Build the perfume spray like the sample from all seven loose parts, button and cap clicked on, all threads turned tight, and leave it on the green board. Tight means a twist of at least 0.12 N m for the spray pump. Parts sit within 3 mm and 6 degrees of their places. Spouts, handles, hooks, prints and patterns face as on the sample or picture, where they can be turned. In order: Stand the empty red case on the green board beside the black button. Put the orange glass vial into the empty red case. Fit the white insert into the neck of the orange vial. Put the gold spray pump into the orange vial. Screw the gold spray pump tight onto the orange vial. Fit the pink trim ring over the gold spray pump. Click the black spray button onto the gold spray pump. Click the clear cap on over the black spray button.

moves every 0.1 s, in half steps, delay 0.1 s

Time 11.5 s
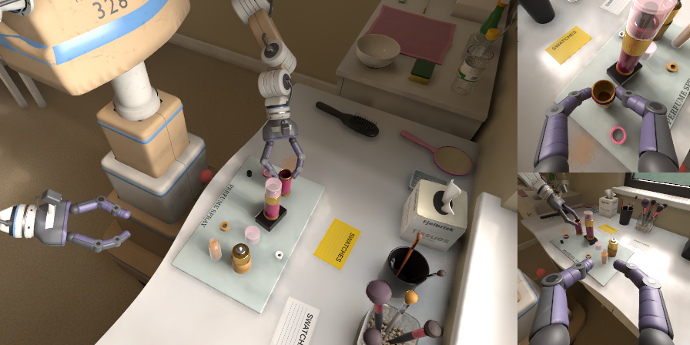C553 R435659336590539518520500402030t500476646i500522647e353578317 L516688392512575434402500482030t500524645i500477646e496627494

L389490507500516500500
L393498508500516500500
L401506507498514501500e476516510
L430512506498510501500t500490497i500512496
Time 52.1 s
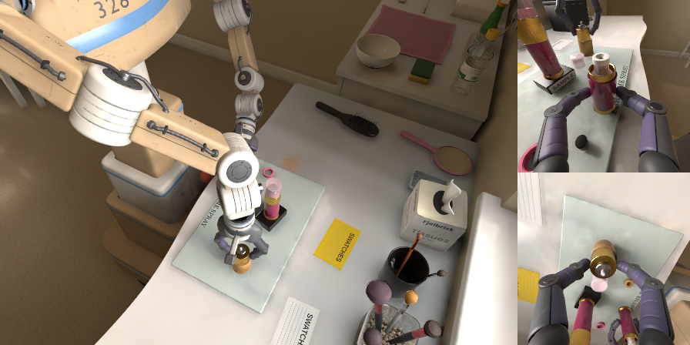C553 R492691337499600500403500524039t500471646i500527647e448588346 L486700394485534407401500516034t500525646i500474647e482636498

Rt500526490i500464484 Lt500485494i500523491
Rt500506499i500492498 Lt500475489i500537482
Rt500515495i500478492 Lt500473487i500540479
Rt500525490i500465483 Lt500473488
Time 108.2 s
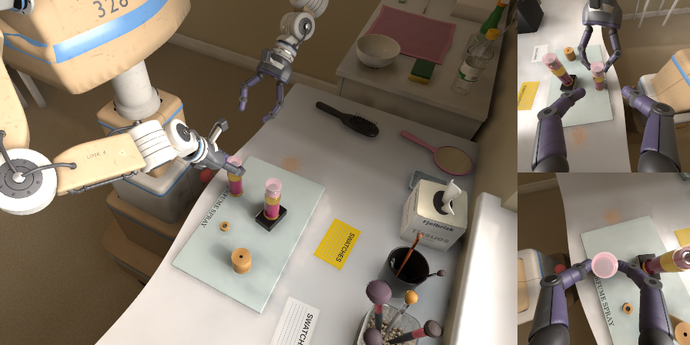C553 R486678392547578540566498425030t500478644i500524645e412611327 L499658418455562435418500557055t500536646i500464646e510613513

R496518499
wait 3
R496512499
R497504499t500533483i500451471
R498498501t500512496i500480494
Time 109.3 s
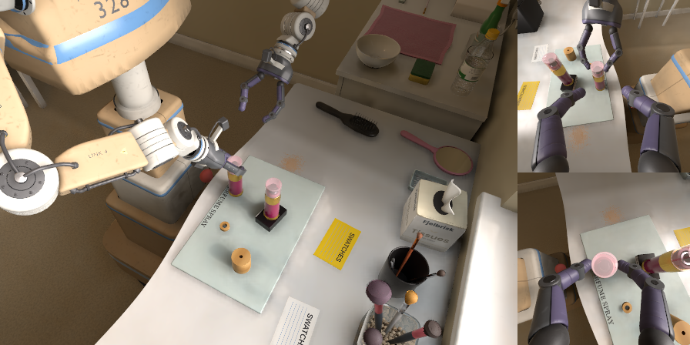C553 R486677392546579540566499425037t500474645i500527646e413610327 L499658418455562435418500557055t500536646i500464646e510613513

R498492501t500491501
R498482501t500495501
R495468497t500495500i500505500
R487452487503500497500t500497500
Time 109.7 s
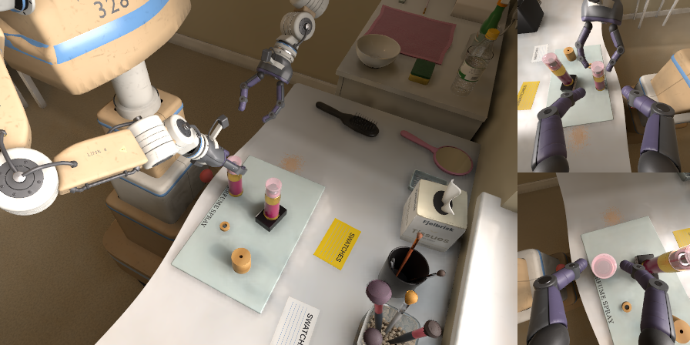C553 R486674392546579540566499425051t500466646i500533646e413609326 L499658418455562435418500557055t500536646i500464646e510613513

R474442473506500494500e465466463
R453442452511500488500
R436446435514500485500
R429456424516500484500
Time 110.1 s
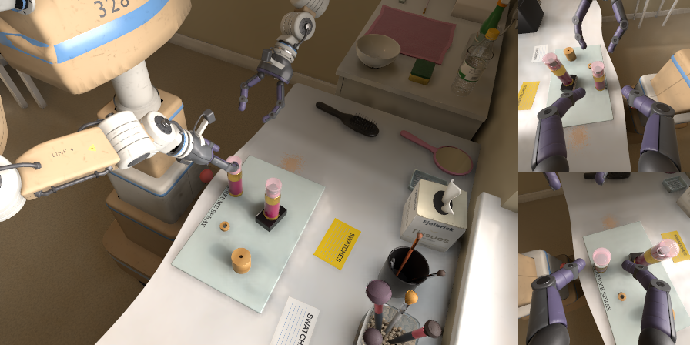C553 R478662383552573544566499425056t500464645i500536646e399602317 L499658418455562435418500557055t500536646i500464646e510613513

R433466430516498486500
R451482447511498490500
R470492468508500491500
R485498486
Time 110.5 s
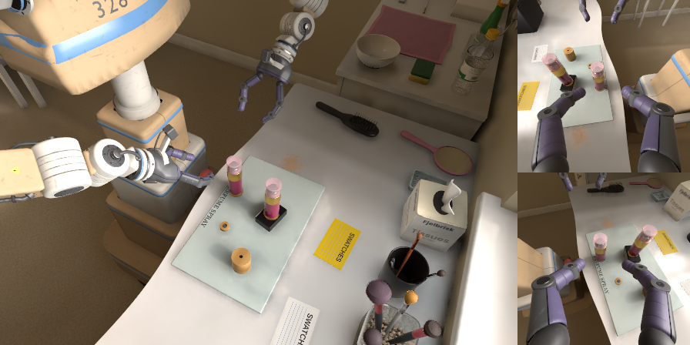C553 R468658371557565550566500425056t500464645i500536646e380594313 L499658418455562435418500557055t500536646i500464646e510613513

hold
hold
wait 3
R499500504
hold
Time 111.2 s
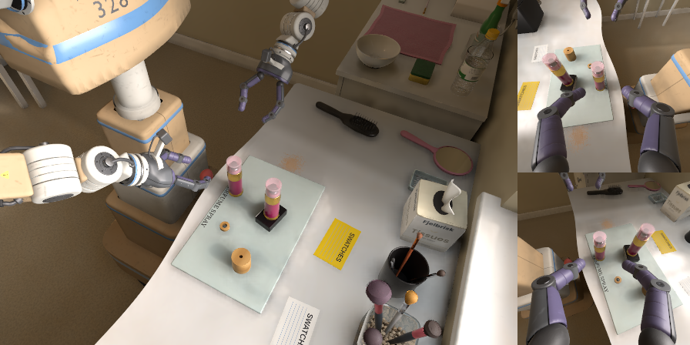C553 R467658371558564551566500425056t500464645i500536646e379594313 L499658418455562435418500557055t500536646i500464646e510613513

hold
hold
hold
hold
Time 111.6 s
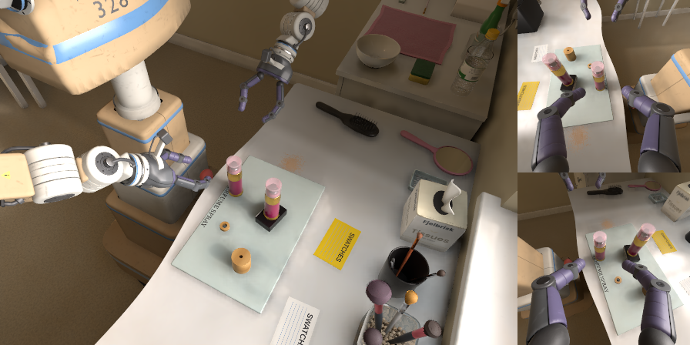C553 R467658371558564551566500425056t500464645i500536646e379594313 L499658418455562435418500557055t500536646i500464646e510613513

hold
hold
hold
hold
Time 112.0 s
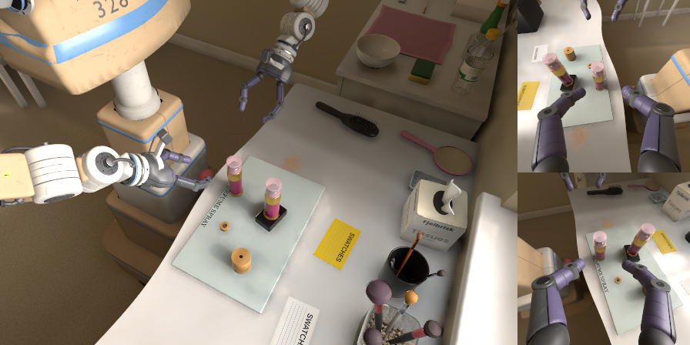C553 R467658371558564551566500425056t500464645i500536646e379594313 L499658418455562435418500557055t500536646i500464646e510613513

done
